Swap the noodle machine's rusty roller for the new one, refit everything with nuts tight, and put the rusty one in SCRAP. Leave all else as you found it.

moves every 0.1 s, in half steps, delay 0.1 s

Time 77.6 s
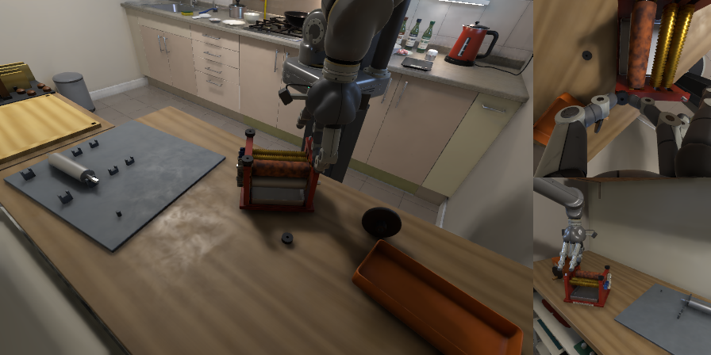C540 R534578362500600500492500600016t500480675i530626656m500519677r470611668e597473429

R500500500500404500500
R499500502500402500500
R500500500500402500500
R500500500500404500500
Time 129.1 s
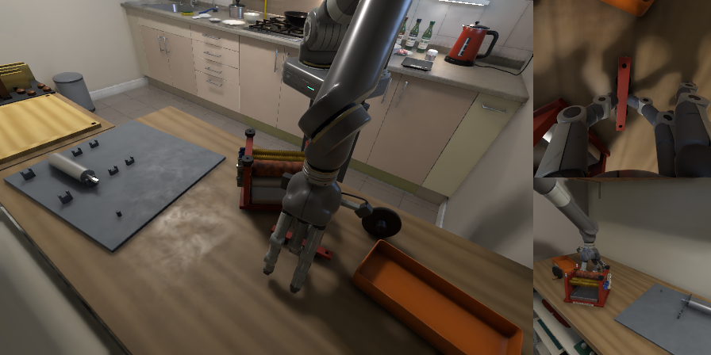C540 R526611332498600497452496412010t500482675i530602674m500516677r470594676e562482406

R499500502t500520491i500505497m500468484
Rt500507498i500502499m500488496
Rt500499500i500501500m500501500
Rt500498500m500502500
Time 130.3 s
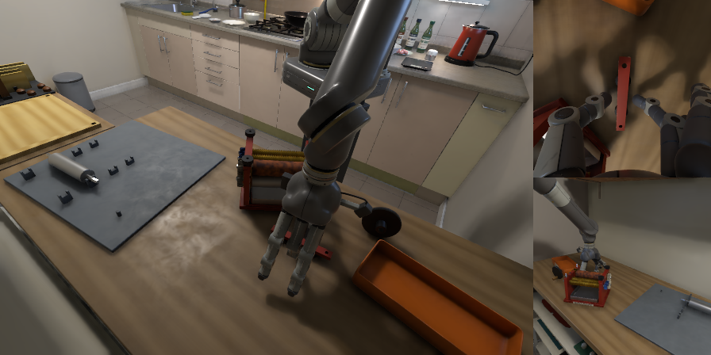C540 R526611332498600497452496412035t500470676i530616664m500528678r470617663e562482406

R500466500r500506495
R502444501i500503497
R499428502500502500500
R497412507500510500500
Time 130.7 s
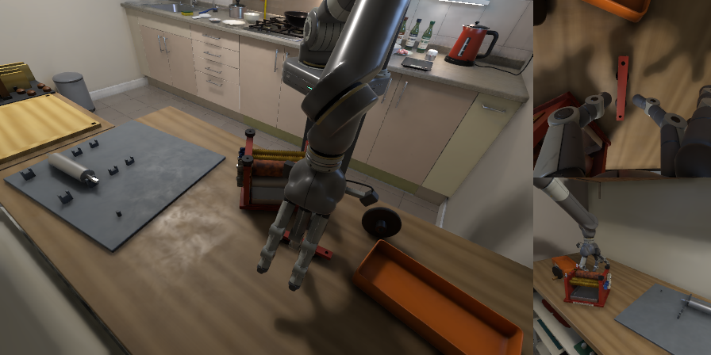C540 R526602332498600496452496413035t500470676i530624658m500528678r470625657e562479408

R493406515501520498500e512458536
R485408528501538498500
R479416541501558498500
R471432553502576496500
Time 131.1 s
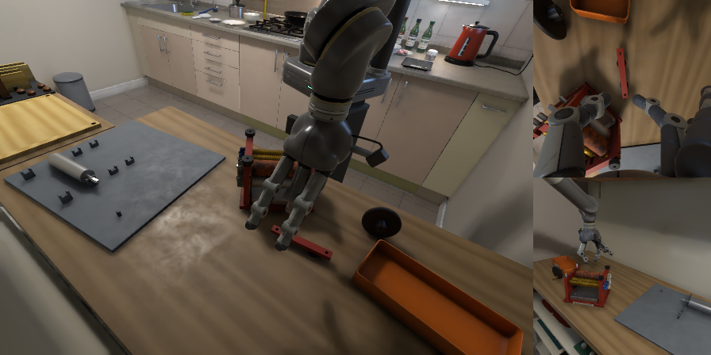C540 R523582337498600496433496426035t500470676i530625657m500528678r470625657e564469417

R467448562502590496500
R465466566502594496500e523482531
R465480566502594496500e527490523
R465490566501596498500e526492516
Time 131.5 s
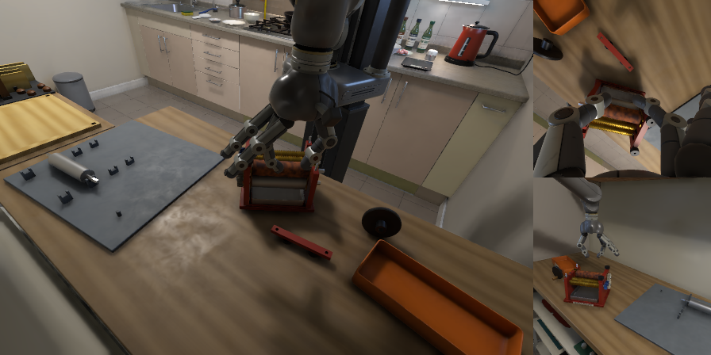C540 R516571351499600497401498485035t500470676i530625657m500528678r470625657e568462426

R465496567501596498500e525496512
R465500567502594496500e526504505
R465502566503594497500e527508499
R465500566503594499500e527512495
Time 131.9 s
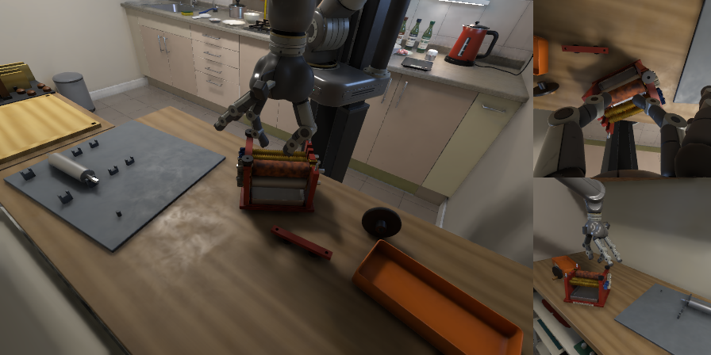C540 R508570365500600498418501557035t500470676i530625657m500528678r470625657e573461429

R465500566503594499500
R465500566503594499500
R464500563503594499500
R468502560501586498500
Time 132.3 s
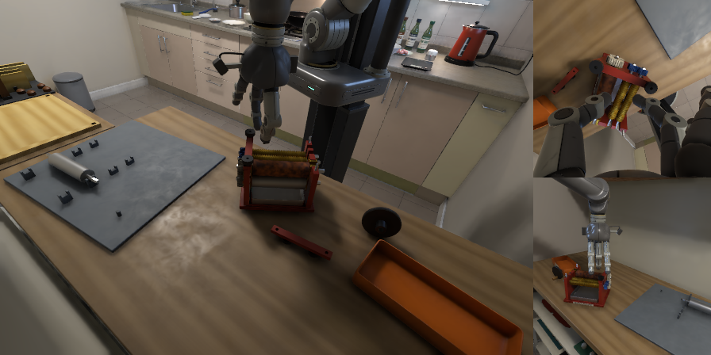C540 R501570380500600499478501597035t500470676i530625657m500528678r470625657e579464428

R471502553502576501500
R479500541502558501500
R486500526502538501500
R492500514502518501500
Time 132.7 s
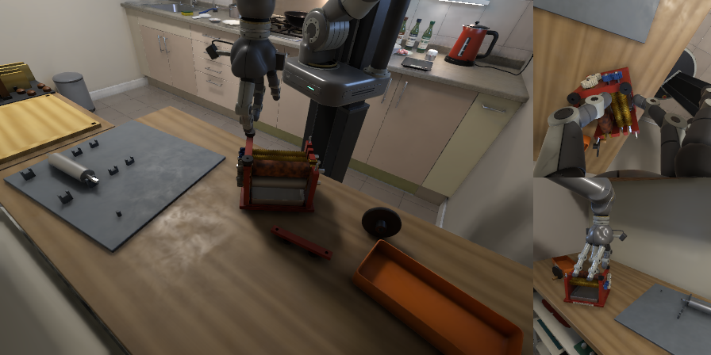C540 R495570390500600499530501595035t500470676i530625657m500528678r470625657e583469423

R497500505
R502500501501500498500
hold
hold
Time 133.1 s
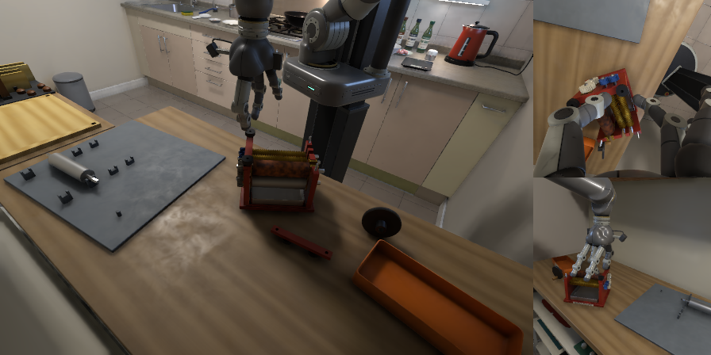C540 R495570392500600500535500594035t500470676i530625657m500528678r470625657e584471422

hold
hold
R497506501500510500500
R497512501500522500500
R500520500500534500500
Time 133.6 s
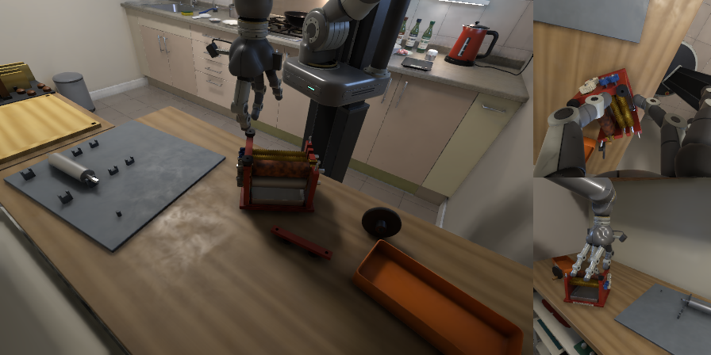C540 R494571392500600500538500593035t500470676i530625657m500528678r470625657e584471421

R503522499499540502500
R502520501499534502500
R500518500500528500500
R497516501500524500500
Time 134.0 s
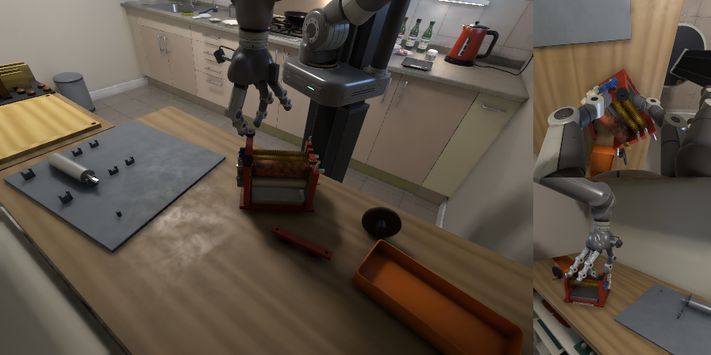C540 R495575391499600500561500579035t500470676i530625657m500528678r470625657e587479416

R500514500500520500500
R502508501
hold
R499500502500500500500
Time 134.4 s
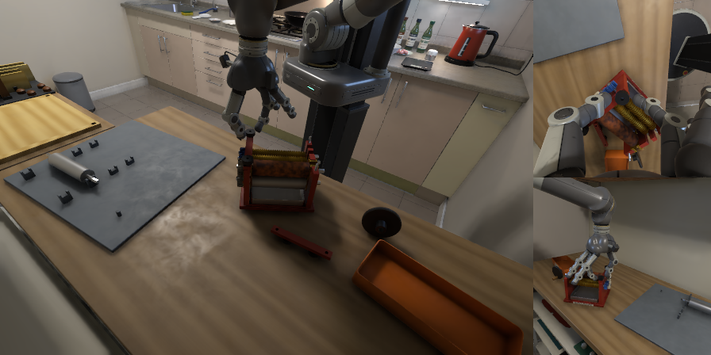C540 R495578391500600500572500569035t500470676i530625657m500528678r470625657e588483413

hold
Rt500503500m500496500
Rt500504500m500495500
Rt500504500m500495500
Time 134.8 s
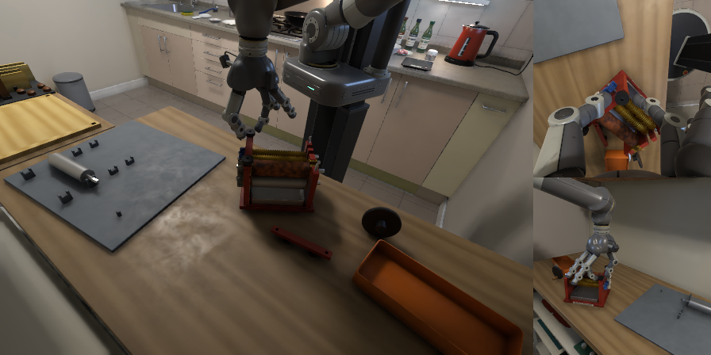C540 R495578392500600500572500569033t500471676i530625657m500527678r470625657e588483413

Rt500504500m500495500
Rt500504500m500495500
Rt500504500m500495500
Rt500504501m500500499
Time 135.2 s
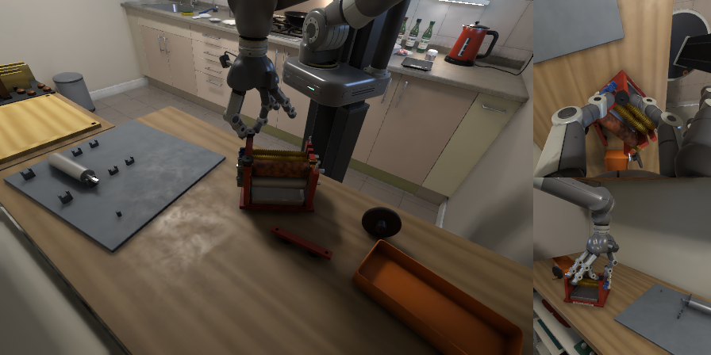C540 R495578392500600500572500569023t500475676i530625657m500522678r470625657e588483413

Rt500504499i500499501m500492497r500499501
Rt500515494i500495505m500475489r500494505
Rt500524488i500493506m500461480r500493506
Rt500527487i500493506m500458477r500492506
Ri500492506m500458477r500492506
Ri500492506r500492506
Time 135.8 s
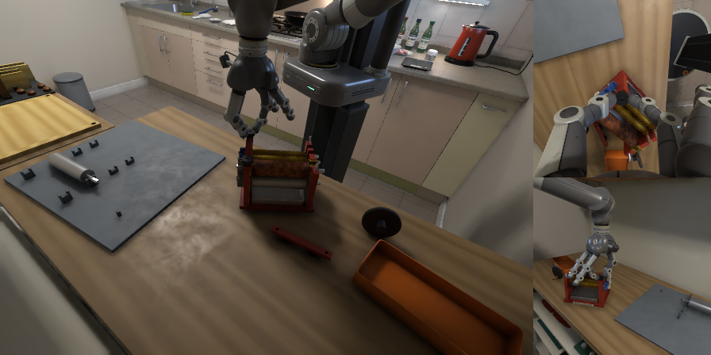C540 R495578392499600500572500569018t500478675i530618662m500520677r470618662e588483413

Ri500492506r500492505
Ri500492505r500492505
Ri500508494r500509493
Ri500513490r500515489
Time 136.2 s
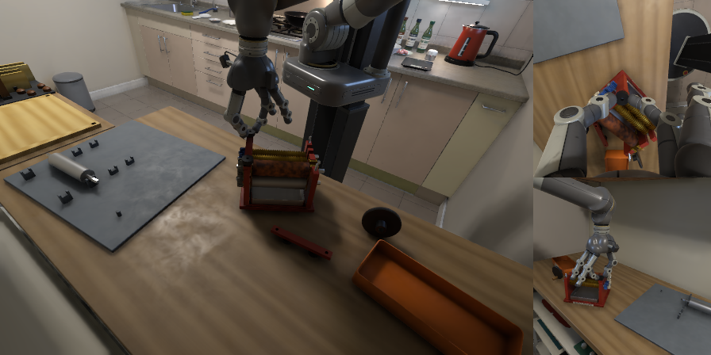C540 R495578392499600500572500569018t500478675i530610669m500520677r470608669e588483413

Ri500514489
Ri500510491r500509492
Rr500505495
hold
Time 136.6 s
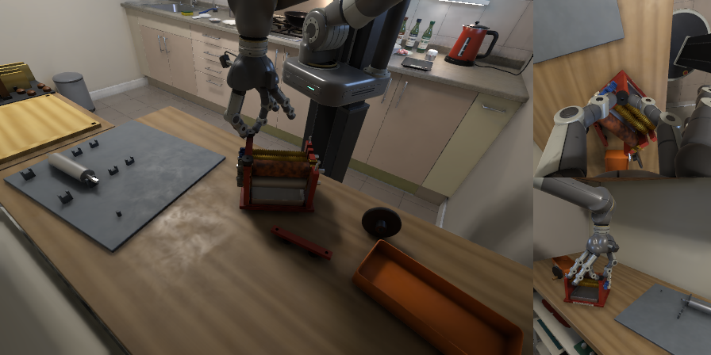C540 R495578392499600500572500569018t500478675i530623658m500520677r470623658e588483413

Ri500501499r500502499
hold
hold
hold
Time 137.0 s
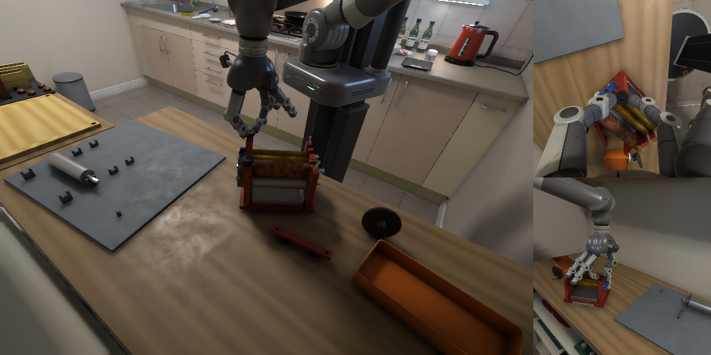C540 R495578392499600500572500569018t500478675i530626655m500520677r470627655e588483413

R500500500500486500500
R500502500500468500500
R500500500501444498500
R500500500501424498500
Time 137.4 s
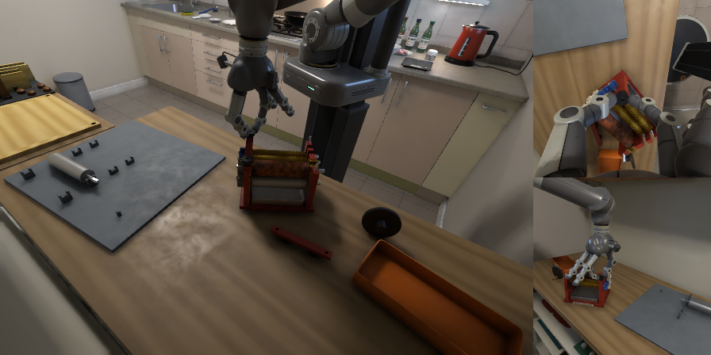C540 R495578392499600500563500578018t500478675i530626655m500520677r470626656e587481415

R500500500500412500500
R500500500500406500500
R500500500500402500500
R500500500500402500500
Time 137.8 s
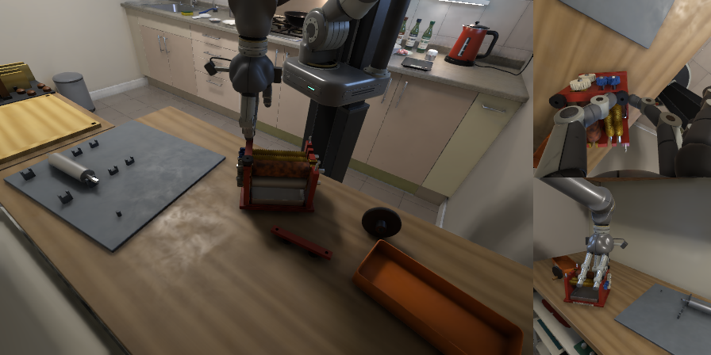C540 R495578392500600500502500600018t500478675i530626655m500520677r470626656e579468422

R500500500500402500500
R500500500500402500500
R500500500500402500500
R500500500500402500500
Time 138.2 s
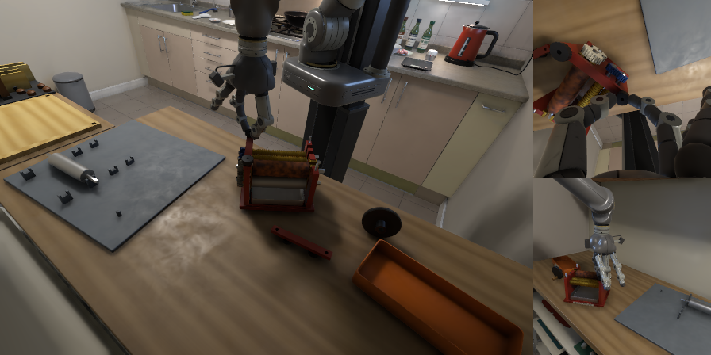C540 R495578392500600500432500573018t500479675i530626655m500520677r470626656e569457432

R500500500500402500500e462476531
R500500500500404500500
R500500500500404500500
R500500500500402500500
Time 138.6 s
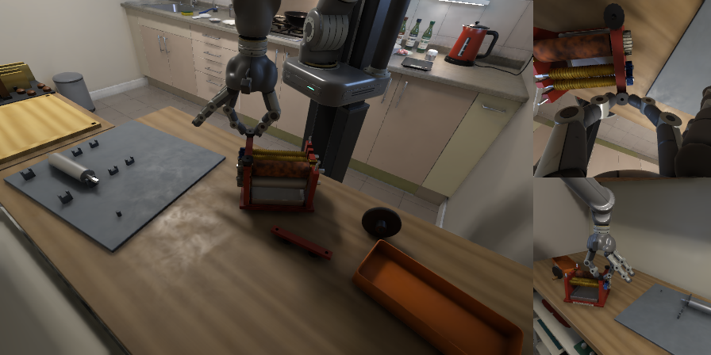C540 R495578392500600500400500505018t500478675i530626655m500520677r470626656e559451440

R500500500500402500500
R500500500500402500500
R500500500500402500500e480494515
R500500500500402500500
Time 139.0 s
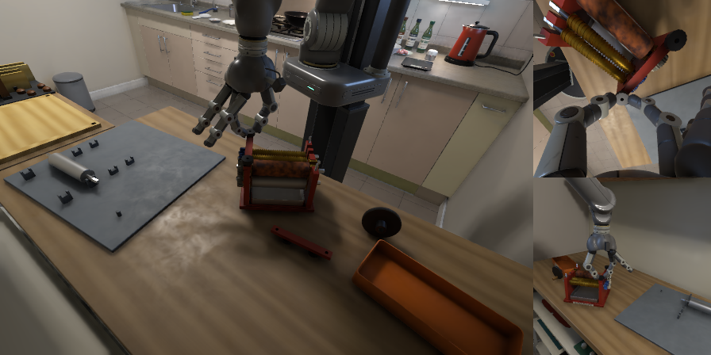C540 R495578392500600500425500434018t500478675i530626655m500520677r470626656e551448445

R500500500500402500500
R498500499500402500500
R498500499500402500500
R500500500500402500500
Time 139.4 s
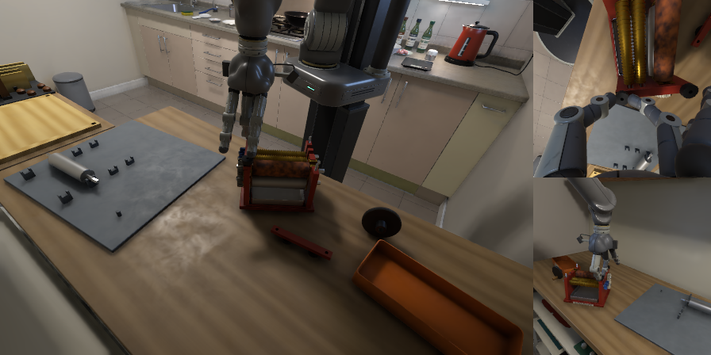C540 R495578392500600500492500400018t500478675i530626655m500520677r470626656e547447449

R500500500500402500500e488498508
R498500499500402500500
R498500499500402500500
R500500500500402500500
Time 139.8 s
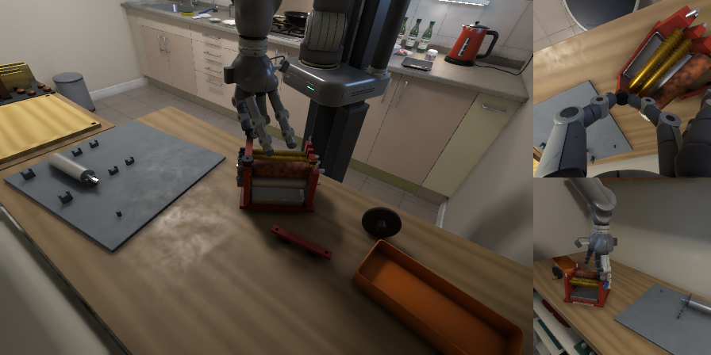C540 R495578392500600500563500423018t500478675i530626655m500520677r470626656e543446451

R500500500500408500500
R500500500500418500500
R498500499500438500500
R498500499500458500500e499500497
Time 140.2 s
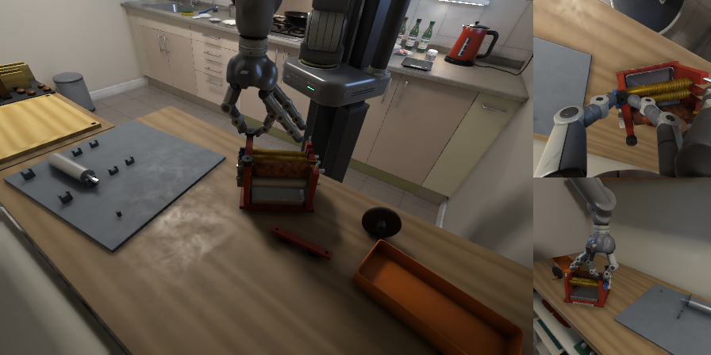C540 R495578392499600500599501483018t500478675i530626655m500520677r470626656e540446453

R498500499500480500500
hold
hold
Rt500520492m500467485
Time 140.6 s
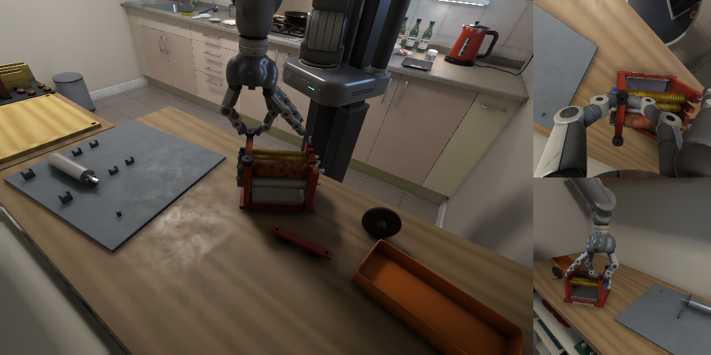C540 R495578392499600500600501503018t500478675i530626655m500520678r470626656e540446453

Rt500507498m500488496
Rt500499500m500501500
R500500500t500498500m500502500
Rt500497500m500502500
Rt500496500m500503500
Rt500494500i500499501m500505500r500499501
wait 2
